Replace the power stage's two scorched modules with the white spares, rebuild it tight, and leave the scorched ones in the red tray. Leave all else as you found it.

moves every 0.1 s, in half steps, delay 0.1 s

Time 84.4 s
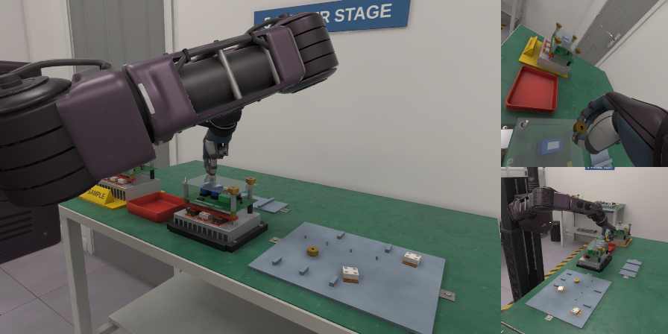C514 R478550441501600500460501591014t514526604i520553605m505551605r491534549l482535544e517492362

R498500499499392502500
R498500499499384502500r500501499e459556566
R498500499501406503500
R498500499502450501500
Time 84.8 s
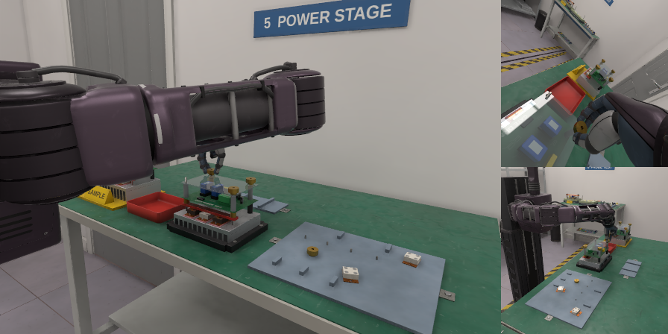C514 R478550441500600500409501542014t513527604i520554605m505552605r492534548l482535543e515507369

hold
Rt499511497i499492498m500495498r500501499
Rt500512496i499491497
Rt500509497i499494498m500495498r500501500
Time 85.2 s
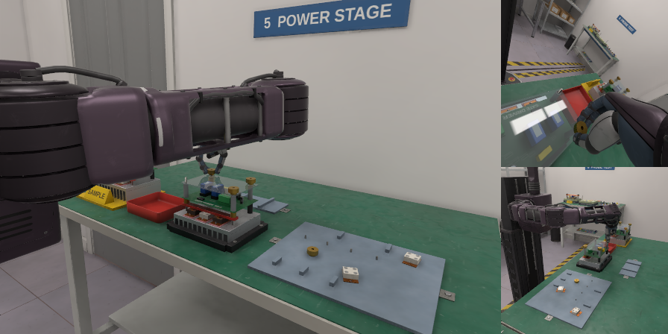C514 R478550441500600501402500521014t512526604i520553605m505552605r492535547l482535543e511508373

R498500499498498499500t500503499i500498499m500498499r500500501
R498500499498506499500t500499500i500501500m500501500r500499501e502490492
R498500499500548500500t500497500i500503500m500503500r500499500e528476465
R501500498501592498500t500497500i500504500m500504500
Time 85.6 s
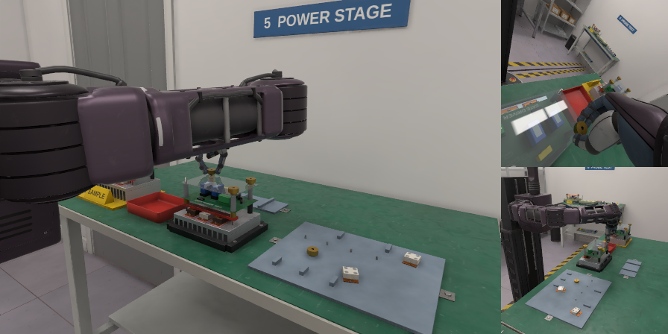C514 R478550441500600500402500522016t512525604i520554605m505553605r492536547l482535543e511508374

R499498497502610501500
R497496498502610501500e512412456
R495496501502600501500i499500500
R494496499502590501500e459386494
